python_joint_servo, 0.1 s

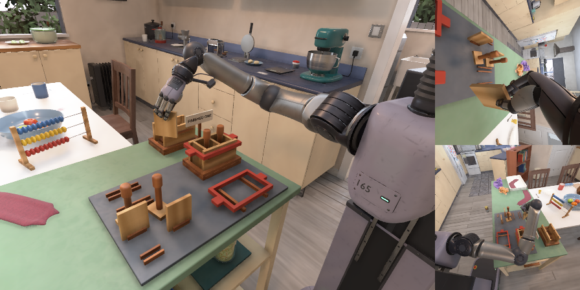R joints 136 106 75 93 -79 -82 -65, 390 -497 224, 29 -26 -92, 68 73 1, 7, tips 12 26 105, 18 45 106, 3 46 105, -10 47 102. Torso joints 745. Base. Camera 601 182 514, -44 -76 -48, -88 48 5
arm.servo_j([2.365, 1.858, 1.303, 1.627, -1.379, -1.431, -1.131])
arm.gripper.move(0.007)
arm.move_thumb(0.012, 0.026, 0.105)
arm.move_index(0.018, 0.045, 0.106)
arm.move_middle(0.003, 0.046, 0.105)
arm.move_ring(-0.010, 0.047, 0.102)
torso.move(0.745)
base.move(0.000, 0.000, 0.000)

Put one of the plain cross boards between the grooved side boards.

arm.servo_j([2.362, 1.889, 1.382, 1.493, -1.481, -1.473, -1.138])
arm.gripper.move(0.000)
arm.move_thumb(0.013, 0.031, 0.104)
arm.move_index(0.017, 0.041, 0.105)
arm.move_middle(0.004, 0.046, 0.104)
arm.move_ring(-0.010, 0.046, 0.102)
